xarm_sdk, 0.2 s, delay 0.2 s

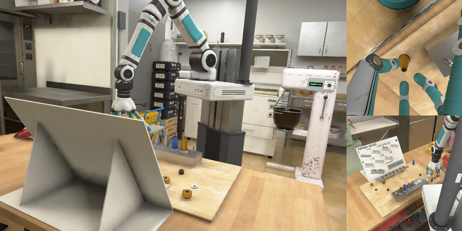R 501 45 74, 0 0 -100, 83 56 0, 36, tips 0 -26 147, 113 -37 129, 16 21 147, -15 21 146, -113 -37 129. Base. Camera 830 1071 361, -48 -85 -19, -87 48 6
arm.set_servo_cartesian([501.4, 45.4, 74.5, -180.0, 0.1, 124.3])
arm.set_gripper_position(192)
arm.move_thumb(0.0, -25.5, 146.7)
arm.move_index(112.9, -36.6, 128.9)
arm.move_middle(15.6, 21.2, 146.8)
arm.move_ring(-15.3, 20.8, 146.4)
arm.move_little(-112.6, -36.7, 129.3)
base.move(0.0, 0.0, 0.0)

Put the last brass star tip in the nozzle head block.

arm.set_servo_cartesian([500.8, 45.2, 42.2, -179.9, 0.1, 124.3])
arm.set_gripper_position(165)
arm.move_thumb(0.0, -22.0, 146.7)
arm.move_index(113.3, -36.6, 128.6)
arm.move_middle(13.6, 18.2, 146.8)
arm.move_ring(-13.3, 18.3, 146.4)
arm.move_little(-112.0, -36.5, 130.0)
base.move(-0.1, 0.0, 0.0)
